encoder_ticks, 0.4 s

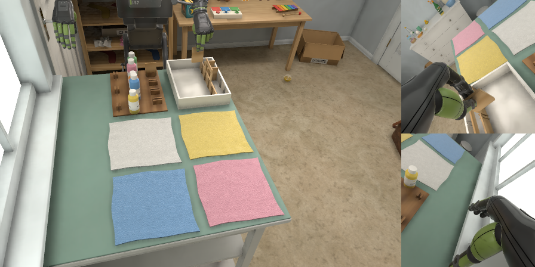R joints -16 147 9 108 119 -31 35, 500 -297 1062, 0 0 -100, 100 0 0, 96, tips 15 -12 123, 21 106 124, 4 106 125, -13 107 122, -28 104 102. L joints 112 52 -101 114 66 -75 72, 517 202 1015, 8 0 -100, -99 -8 -8, 0, tips 16 -39 124, 20 -54 125, 7 -53 125, -10 -43 56, -22 -42 51. Torso joints 361. Base. Camera 1691 -54 1682, -69 18 -70, 18 98 7
1863,3716,2155,3276,3400,1692,2447,96,15,-12,123,21,106,124,4,106,125,-13,107,122,-28,104,102,3325,2635,897,3349,2801,1199,2864,0,16,-39,124,20,-54,125,7,-53,125,-10,-43,56,-22,-42,51,361,0,0,2048

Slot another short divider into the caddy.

1862,3717,2155,3276,3399,1694,2448,96,15,-12,123,21,106,124,4,106,125,-13,107,122,-28,104,102,3322,2732,898,3324,2817,1241,2746,0,16,-69,110,20,-38,118,5,-37,116,-10,-42,56,-21,-42,50,361,0,0,2048
